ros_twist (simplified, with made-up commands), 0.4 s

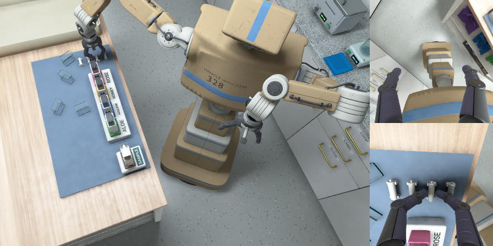R -5 -685 36, 0 0 -100, -64 77 0, 15, tips 0 -15 146, 0 16 146. L 270 84 310, 0 0 -100, 0 -100 0, 126, tips 0 75 146, 0 -74 147. Base. Camera 725 -76 1269, -40 -4 -91, -32 94 10

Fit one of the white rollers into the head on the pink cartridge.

right_twist: {linear: {x: 0.000, y: 0.000, z: -0.006}, angular: {x: 0.00, y: 0.00, z: 0.00}}
right_gripper: {position: 0.000}
right_thumb: {thumb_x: 0.000, thumb_y: 0.003, thumb_z: 0.001}
right_index: {index_x: 0.000, index_y: -0.003, index_z: 0.001}
left_twist: {linear: {x: 0.000, y: 0.000, z: 0.000}, angular: {x: 0.00, y: 0.00, z: 0.00}}
left_gripper: {position: 0.126}
left_thumb: {thumb_x: 0.000, thumb_y: 0.000, thumb_z: 0.000}
left_index: {index_x: 0.000, index_y: 0.000, index_z: 0.000}
cmd_vel: {linear: {x: 0.000, y: 0.000}, angular: {z: 0.000}}
